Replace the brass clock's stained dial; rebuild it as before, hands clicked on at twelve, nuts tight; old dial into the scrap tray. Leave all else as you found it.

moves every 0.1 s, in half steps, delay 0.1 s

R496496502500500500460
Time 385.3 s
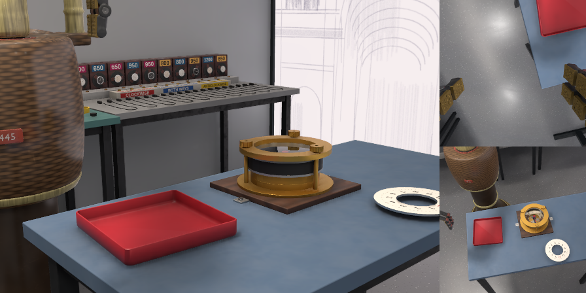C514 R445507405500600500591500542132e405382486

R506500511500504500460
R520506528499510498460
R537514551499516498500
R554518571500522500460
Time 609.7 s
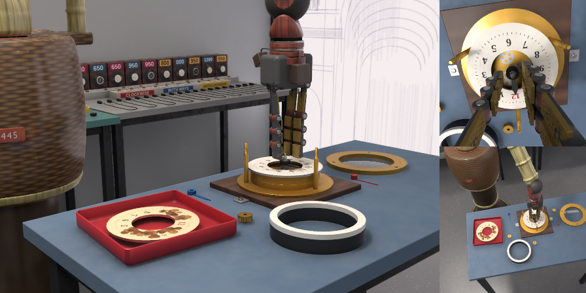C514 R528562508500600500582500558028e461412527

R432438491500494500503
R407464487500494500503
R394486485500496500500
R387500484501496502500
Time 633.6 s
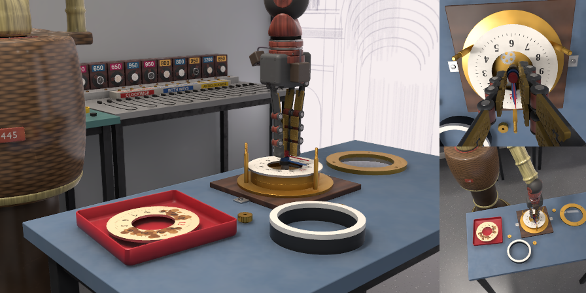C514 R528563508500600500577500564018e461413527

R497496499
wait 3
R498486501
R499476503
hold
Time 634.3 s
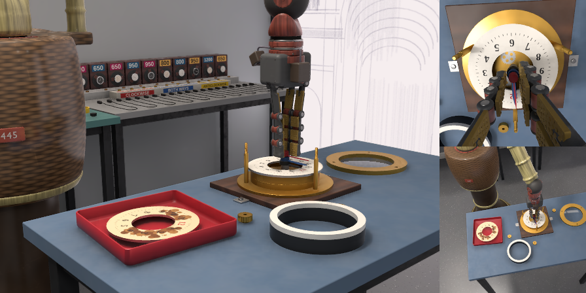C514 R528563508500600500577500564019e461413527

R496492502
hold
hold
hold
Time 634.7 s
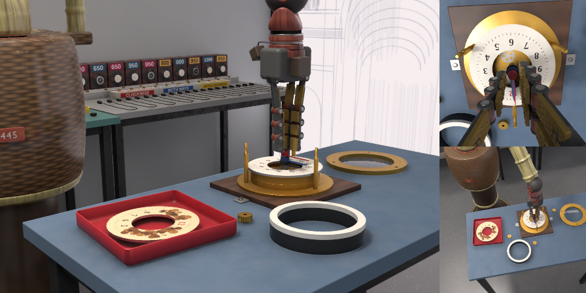C514 R528561508500600500577500564019e461411527

hold
R496494502500500500481
hold
hold
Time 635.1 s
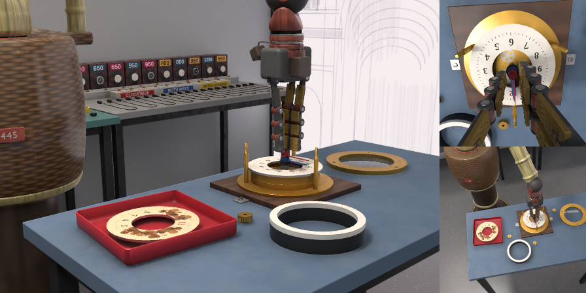C514 R528560508500600500577500564019e461411527

hold
hold
hold
hold
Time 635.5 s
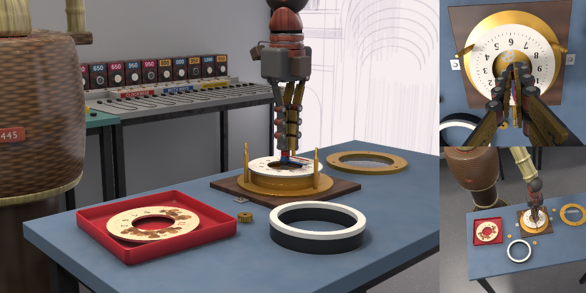C514 R528560508500600500577500564000e461411528

hold
hold
hold
R497502499
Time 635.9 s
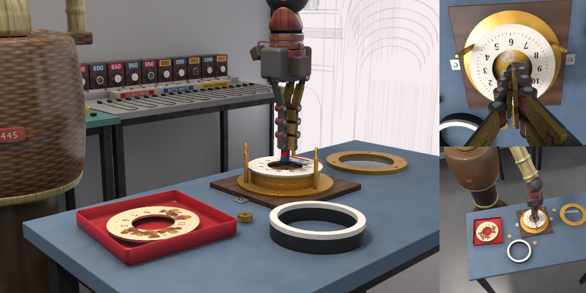C514 R528560508500600500577500564000e461411527

R496508500
R494512501
R493514504
R490520503
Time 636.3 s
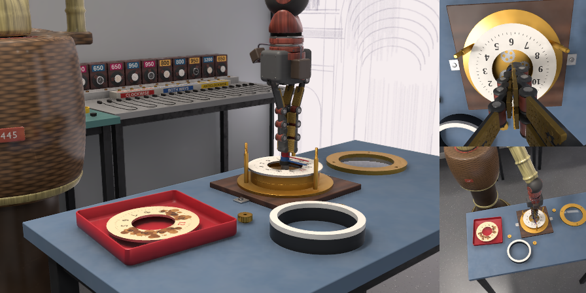C514 R528562508500600500577500564000e461412527

R488526504
R487532505
hold
R490524503
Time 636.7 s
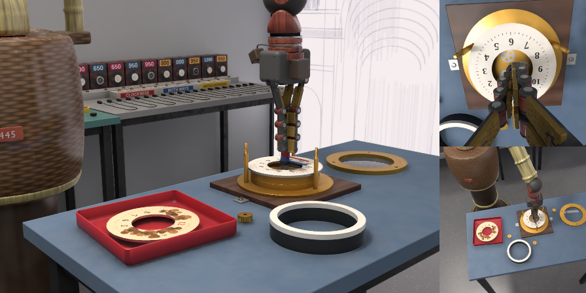C514 R528562508501600500577499564000e461413527

R495514503
R495502503
R496492502500500500514
R496490502
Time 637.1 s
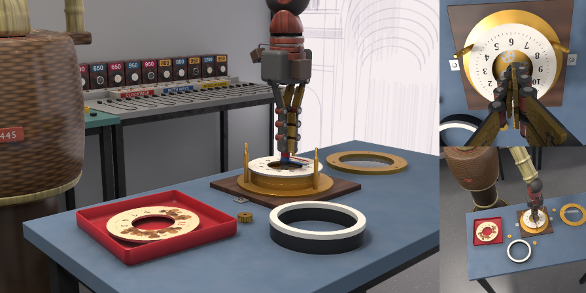C514 R528562508500600500577500564000e461413527

hold
hold
hold
hold
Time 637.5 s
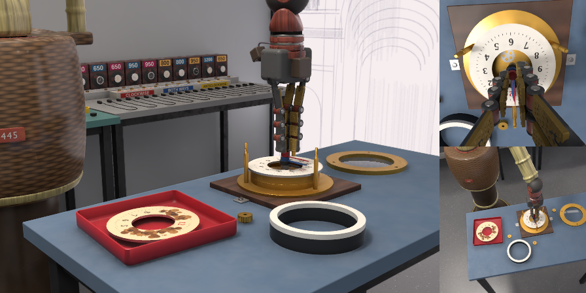C514 R528561508500600500577500564011e461412527

hold
hold
hold
R496504500
R494512501500500500480
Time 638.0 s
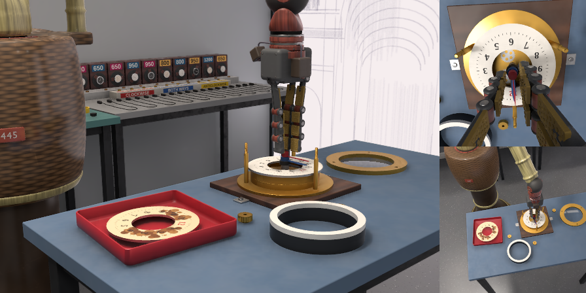C514 R528561508500600500577500564020e461411527

R496510500
hold
hold
hold
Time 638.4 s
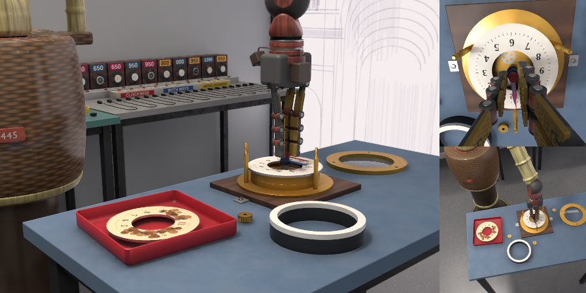C514 R528563508500600500577500564015e461413527

hold
hold
hold
hold
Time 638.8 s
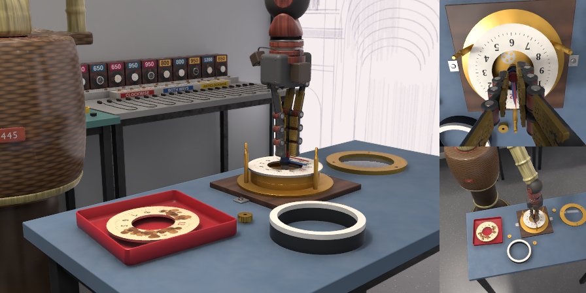C514 R528563508500600500577500564011e461413527

hold
R496494502
R496492502
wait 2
R496494502499500498510
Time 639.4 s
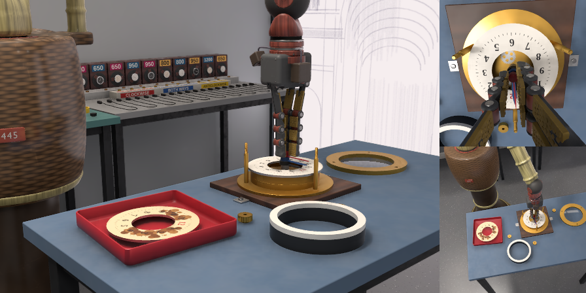C514 R528563508500600500577500564011e461413527

R496494502500500500509
hold
hold
hold
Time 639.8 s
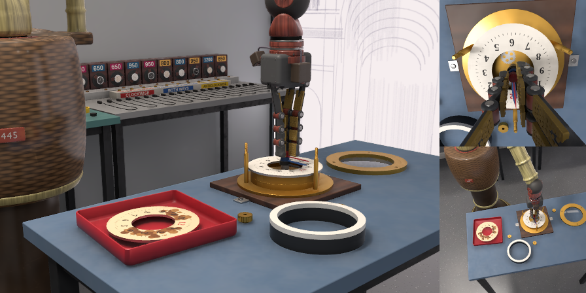C514 R528563508500600500577500564011e461413527

hold
hold
hold
hold
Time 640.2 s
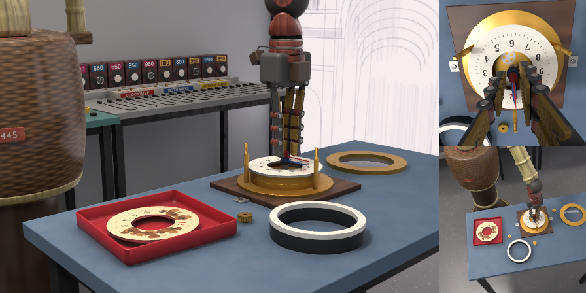C514 R528563508500600500577500564020e461413527

R496484502
R496468500499500498510
R497446495
R495434482
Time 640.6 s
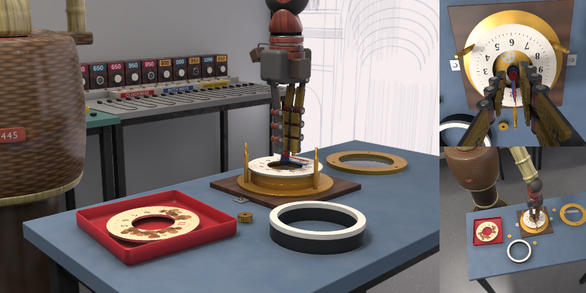C514 R528560508500600500577500564020e460411528

R493444449
R487466418
R488486397
R489494392
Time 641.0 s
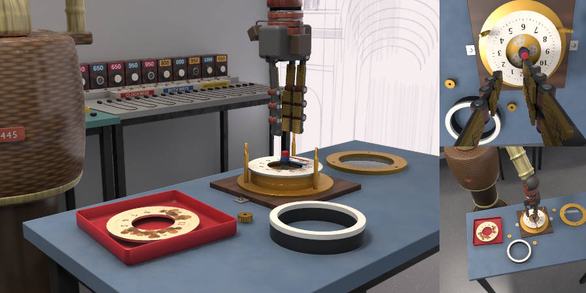C514 R527550498501600500577500564030e456405523

R488500393
R487504396
R487516400
R488530402
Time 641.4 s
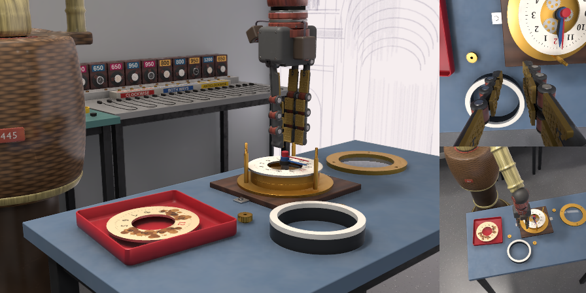C514 R525551475500600501577499564030e455409511

R489542404
R490542405
R489542408
R489540413
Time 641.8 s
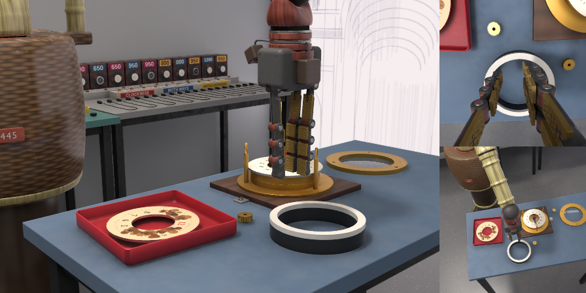C514 R523559454500600501577500564030e455421498

R491532432
R491520455
R496506480
hold
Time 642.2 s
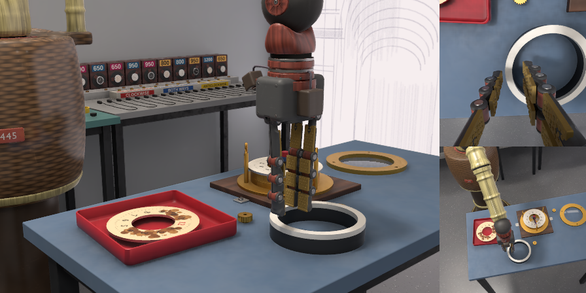C514 R522567439500600501577500564030e455431490

hold
hold
R498508501
R498522501
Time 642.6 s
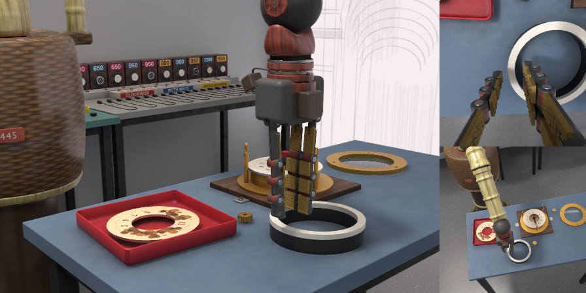C514 R521567438500600500577500564030e455432490

R498532501
R498532501
R496530502
R495526503500500500478
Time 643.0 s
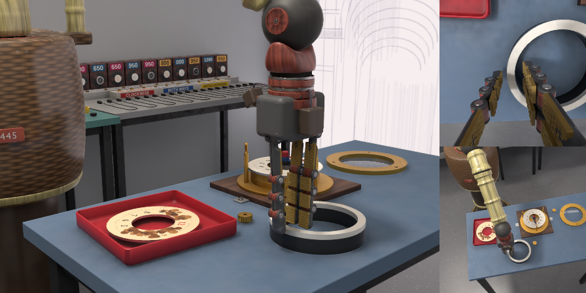C514 R522573438500600500577500564030e456437489

R496520502
R498512501
R496506502
R496498502
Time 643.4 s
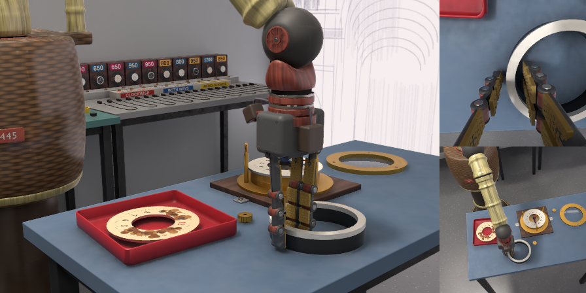C514 R522579438500600500577500564029e457441488

hold
hold
hold
hold
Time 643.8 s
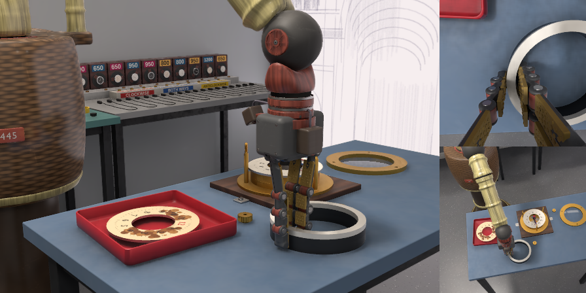C514 R521579438500600500577500564015e457441488

R498484501
R496468502
R497440506
R494418515
